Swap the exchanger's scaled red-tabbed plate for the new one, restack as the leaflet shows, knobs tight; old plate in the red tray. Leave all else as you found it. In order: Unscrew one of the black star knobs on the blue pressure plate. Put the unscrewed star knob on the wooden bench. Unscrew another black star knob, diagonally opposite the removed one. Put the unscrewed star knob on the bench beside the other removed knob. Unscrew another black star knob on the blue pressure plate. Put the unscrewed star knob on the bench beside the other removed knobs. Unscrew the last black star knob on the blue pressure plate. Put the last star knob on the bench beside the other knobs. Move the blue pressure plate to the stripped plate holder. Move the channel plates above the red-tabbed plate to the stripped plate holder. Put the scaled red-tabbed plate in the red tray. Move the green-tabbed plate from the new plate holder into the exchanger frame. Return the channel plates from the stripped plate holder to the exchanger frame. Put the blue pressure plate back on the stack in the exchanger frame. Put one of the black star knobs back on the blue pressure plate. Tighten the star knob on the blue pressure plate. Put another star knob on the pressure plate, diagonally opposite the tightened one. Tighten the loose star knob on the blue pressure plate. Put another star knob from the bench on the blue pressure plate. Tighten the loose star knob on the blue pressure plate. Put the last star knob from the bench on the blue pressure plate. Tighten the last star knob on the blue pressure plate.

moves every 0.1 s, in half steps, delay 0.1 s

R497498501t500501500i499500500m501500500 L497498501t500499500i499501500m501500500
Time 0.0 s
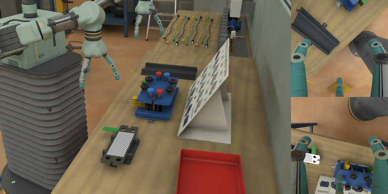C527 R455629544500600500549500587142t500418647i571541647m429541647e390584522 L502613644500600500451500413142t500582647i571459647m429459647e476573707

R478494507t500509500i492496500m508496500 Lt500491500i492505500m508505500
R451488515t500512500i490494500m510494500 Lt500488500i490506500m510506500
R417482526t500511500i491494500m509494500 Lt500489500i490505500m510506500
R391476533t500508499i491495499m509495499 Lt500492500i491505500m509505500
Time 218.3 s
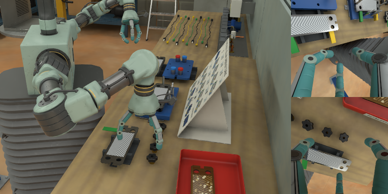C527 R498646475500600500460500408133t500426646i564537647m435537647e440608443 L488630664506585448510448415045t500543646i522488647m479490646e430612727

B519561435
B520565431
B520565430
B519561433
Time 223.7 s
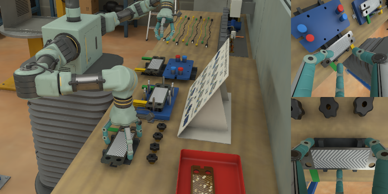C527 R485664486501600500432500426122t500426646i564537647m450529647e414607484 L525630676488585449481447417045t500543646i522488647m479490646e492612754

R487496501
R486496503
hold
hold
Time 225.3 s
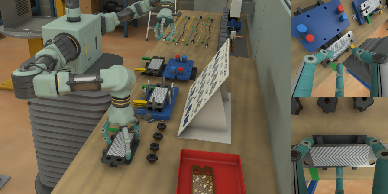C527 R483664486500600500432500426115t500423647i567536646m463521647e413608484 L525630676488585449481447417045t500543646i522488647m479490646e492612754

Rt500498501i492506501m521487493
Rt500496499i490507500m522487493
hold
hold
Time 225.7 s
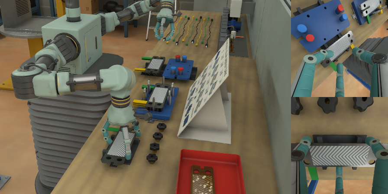C527 R483664486500600500432500426117t500417646i566537646m464519647e412608484 L525630676488585449481447417045t500543646i522488647m479490646e492612754

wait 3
R498496499
R498490499
R498482499
R497476501
R497476501
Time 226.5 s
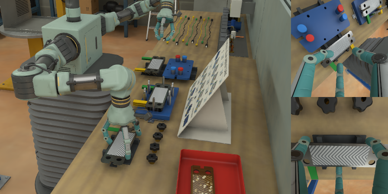C527 R483663486500600500432500426117t500417646i566537646m464519647e413607484 L525630676488585449481447417045t500543646i522488647m479490646e492612754

R499480502
R499488502
hold
hold
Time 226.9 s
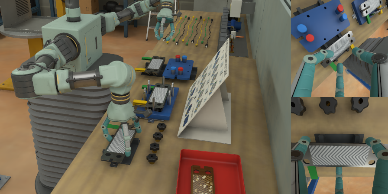C527 R483661486500600500432500426117t500417646i566537646m464519647e413607484 L525630676488585449481447417045t500543646i522488647m479490646e492612754

R499470504
R502442508
R509408523e520458506
R515394542e532446509
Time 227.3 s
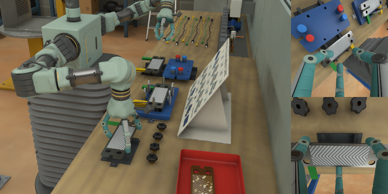C527 R484654487500600500432500426117t500417646i566537646m464519647e414605484 L525630676488585449481447417045t500543646i522488647m479490646e492612754

R525400567e544440513
R536418589e555444515
R544448607e568452517
R549470617e576460520
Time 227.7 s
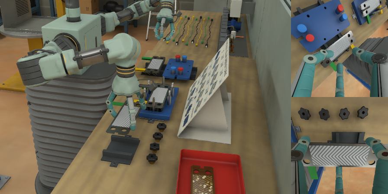C527 R489640499500600499432500426117t500417646i566537646m464519647e421595486 L525630677488585449481447417045t500543646i522488647m479490646e492612754

R550486623
R551494625
R551496625
R551498625
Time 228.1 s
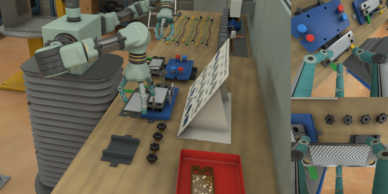C527 R497639517500600499432499426117t500417646i566537646m464519647e431591489 L525630677488585449481447417045t500543646i522488647m479490646e492612754

R552496624
R550496623
R550496623
R549498624
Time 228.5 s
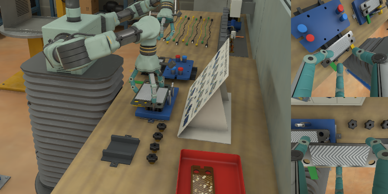C527 R506639540499600499432499426117t500417646i566537646m464519647e451587498 L525630677488585449481447417045t500543646i522488647m479490646e492612754

R552498624
R550500623503502499500
R549502617
R544508607
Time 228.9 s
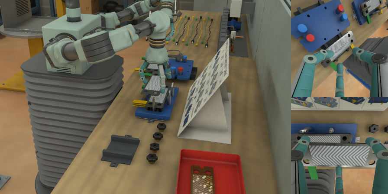C527 R515639560499600500432499427117t500417646i566537646m464519647e467586509 L525630677488585449481447417045t500543646i522488647m479490646e491612754

R531522579
R518532548
R504530519
R499516504
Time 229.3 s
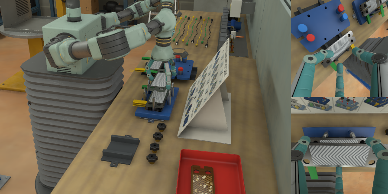C527 R520643570499600500432499427117t500417646i566537646m464519647e476588516 L525630677488585449481447417045t500543646i522488647m479490646e491612754

hold
hold
hold
R491500499500498500500
R484504499500496500500
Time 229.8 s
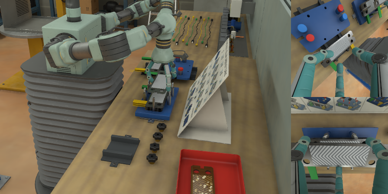C527 R520644571500600500432500427117t500417646i566537646m464519647e476588516 L525630677488585449481447417045t500543646i522488647m479490646e491612754

R481510499
R482512498501496498500
R488514499
R494516498
